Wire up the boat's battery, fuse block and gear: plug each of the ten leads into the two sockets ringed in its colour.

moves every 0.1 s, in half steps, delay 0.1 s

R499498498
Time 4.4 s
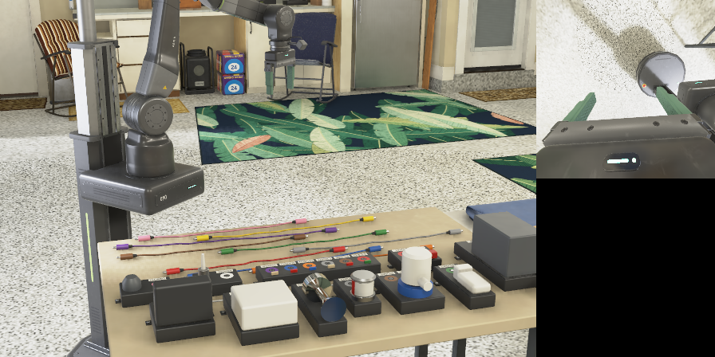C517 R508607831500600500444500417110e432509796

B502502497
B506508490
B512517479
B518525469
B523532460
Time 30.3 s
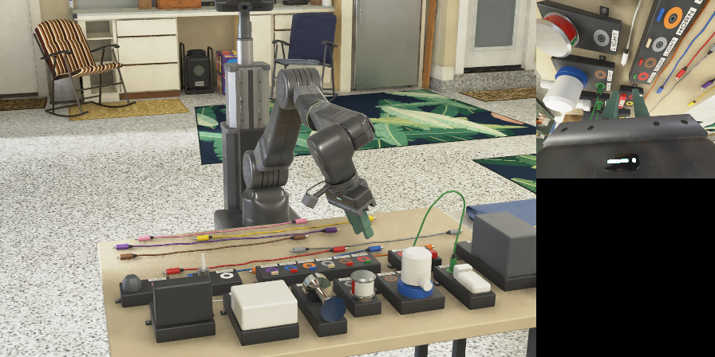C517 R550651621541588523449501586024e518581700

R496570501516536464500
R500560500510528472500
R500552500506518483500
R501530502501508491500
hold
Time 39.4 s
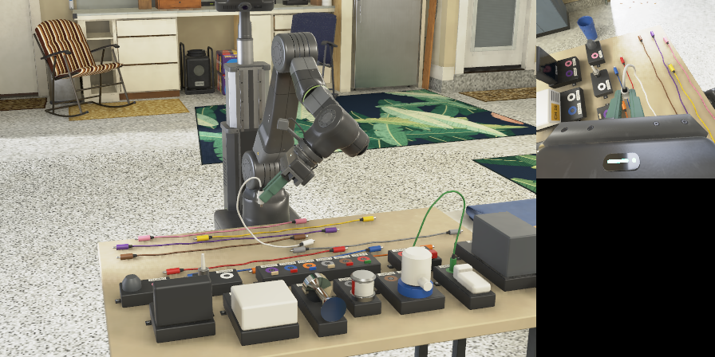C517 R492635638429571500499499600013e516562725

R434552421498530501500
R438558426498528501500
R450568440500520500500
R464572458500512500500
R482566481498506501500
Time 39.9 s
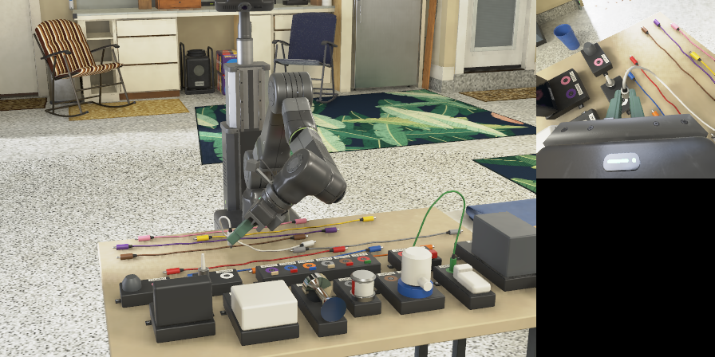C517 R477652618431571518524499597013e512583697

R497556497
R501530502
R501510502
hold
hold
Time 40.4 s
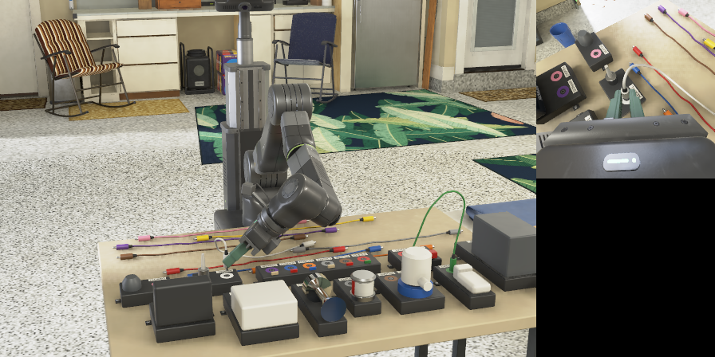C517 R475662616432571518526500597013e512589691

hold
R501506502
R499514503
R499518503
R501516502
R501516502
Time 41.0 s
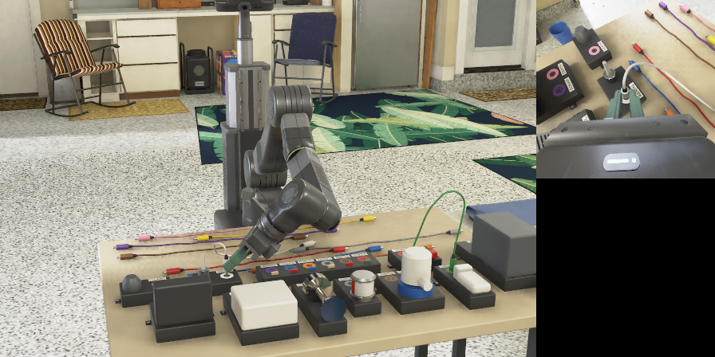C517 R475665616431571518526500597013e512590691

R501522502
R501528502
R501532502
hold
hold
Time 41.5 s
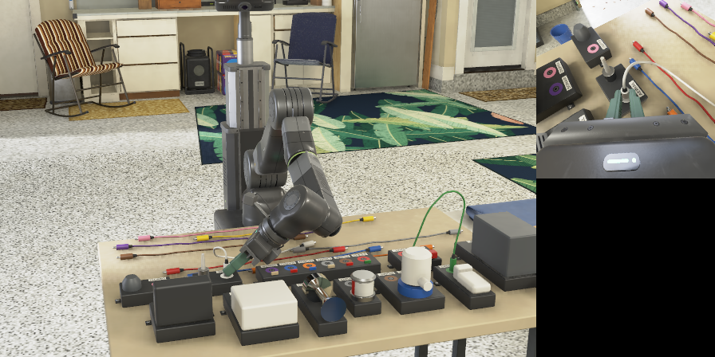C517 R475667616430569518526501597013e512592689

R501510502
R501498502500500496511
R501496502
hold
hold
hold
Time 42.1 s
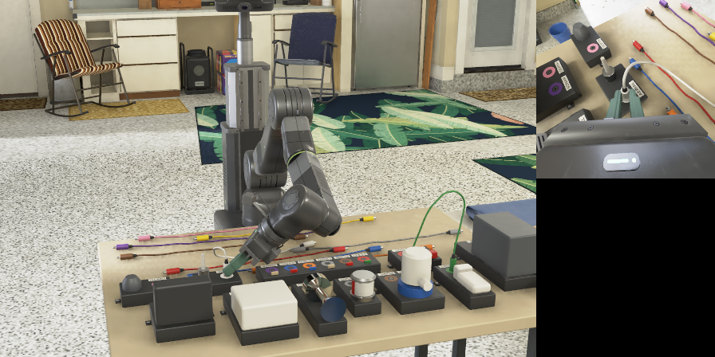C517 R475667616431570518526500597013e512591690

R501496502499500498500
R499498503
hold
hold
hold
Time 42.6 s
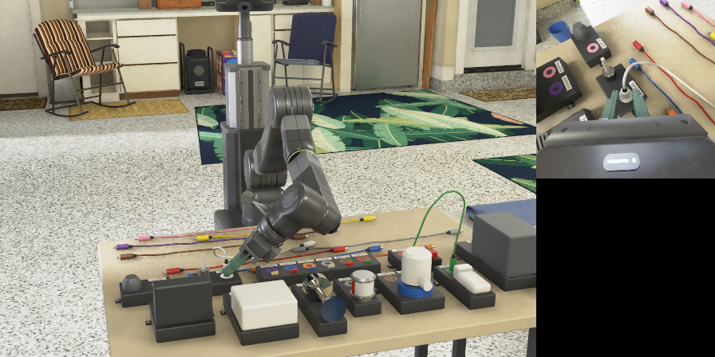C517 R475667616432571518526500597024e512591690

R519480499498498494500
R538464498497494488500
R549460511494488474500
R556470527493482460500
R558478548491478450500
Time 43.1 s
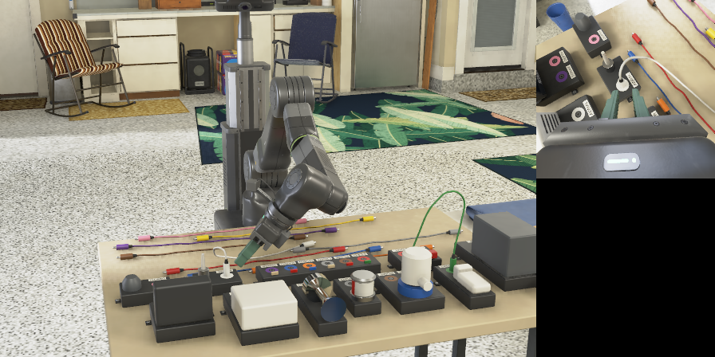C517 R484661617442580512519500598024e513585695

R557488561493476445500
R553494567497476443500
R551500570499476442500
R550502571501474442500
R548502573503474443500
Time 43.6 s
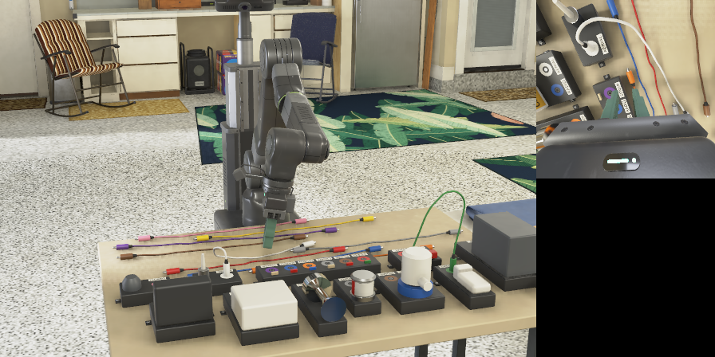C517 R499659635489599500496500600024e507565718

R547504574508476443500
R547506574512476444500
R547506574514474443500
R545508577517474444500
R545508577519474445500
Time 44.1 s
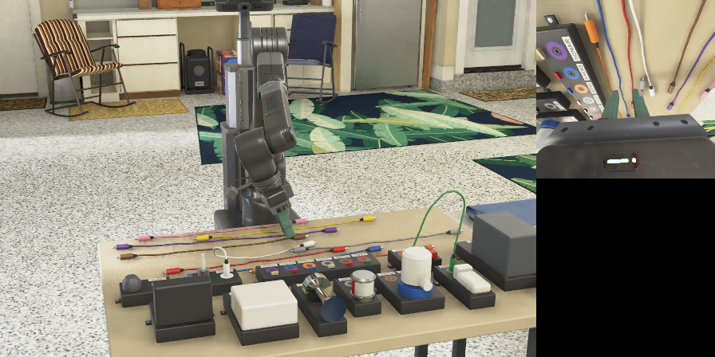C517 R512660655540591511472500596024e499559727

R544510573520474447500
R540512568522476453500
R534516560522478459500
R524526544518484469500
R514532529512490480500
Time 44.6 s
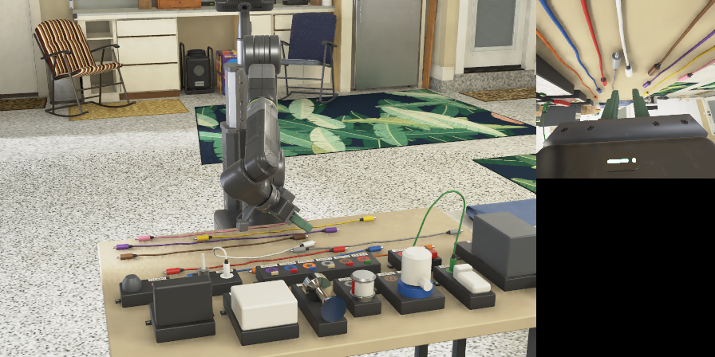C517 R523665673570560539451500587024e495564717

R506522515
R502506506501498497500
hold
hold
R501500502
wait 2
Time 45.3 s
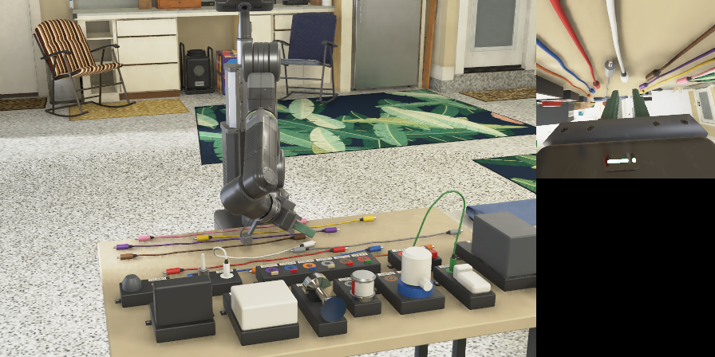C517 R524668675571557542449500586024e494566714

hold
R499516503
R499534503
R499534503499500503500
R499524503
R499512503500500500500
hold
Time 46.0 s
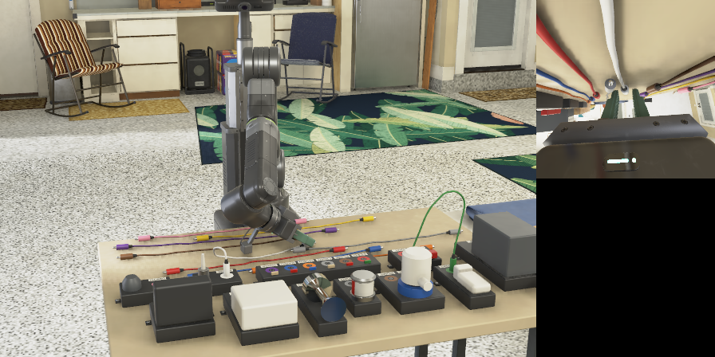C517 R523675675570557542449500586024e495569710

hold
R501498502500500500476
hold
hold
hold
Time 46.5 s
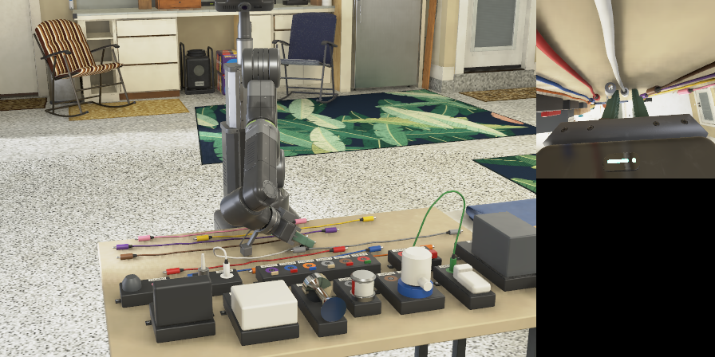C517 R523675675571557542449500586013e494570709

hold
hold
R499476496498500501500
R495454487498500505500
R483454462491504516500
R470466435485506527500
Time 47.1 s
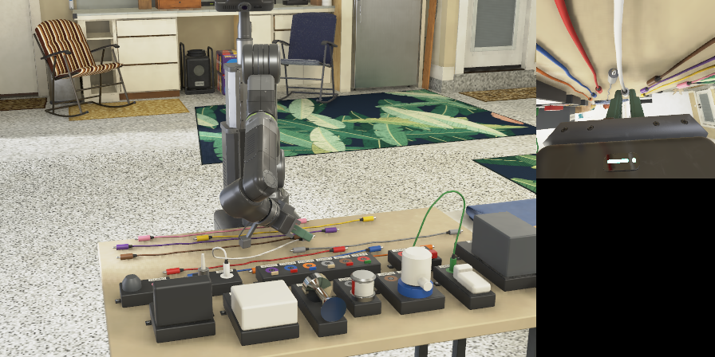C517 R522669672569560541449499586013e494567712

R462474416478508537500
R459478409475508544500
R456482406475508546500
R456486406476510548500
R457488403477510550500
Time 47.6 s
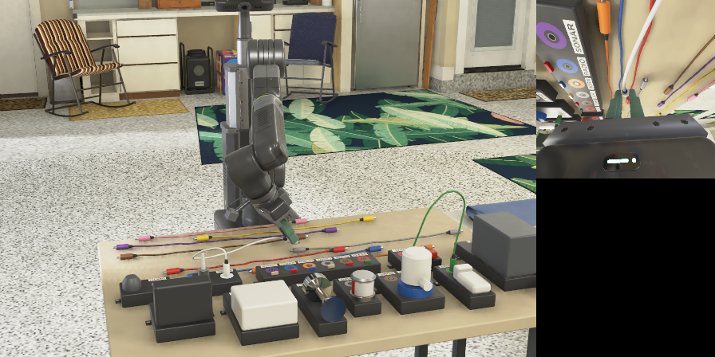C517 R511663648543588521456500590013e497565716

R457488403477510550500
R455490404477510550500
R455490404479508549500
R455492404479508551500
R455494404479508551500
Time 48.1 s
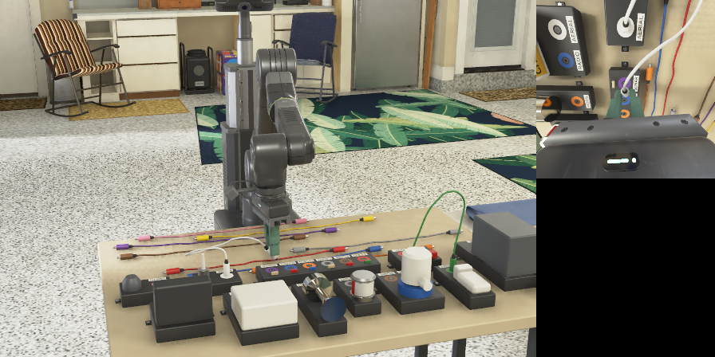C517 R499660621499600500464499593013e504570710

R456494406481508550500
R454494406484510552500
R459498413484508547500
R466504425486506542500
R473516448492504529500
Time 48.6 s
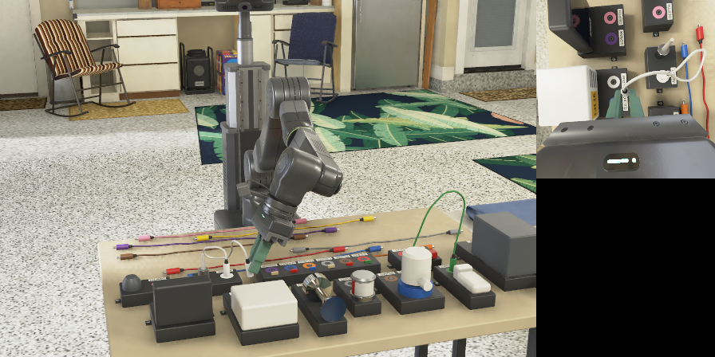C517 R488659596455589487472500596013e511586694

R483528468496502517500
R492520486
R499506496499500503500
hold
hold
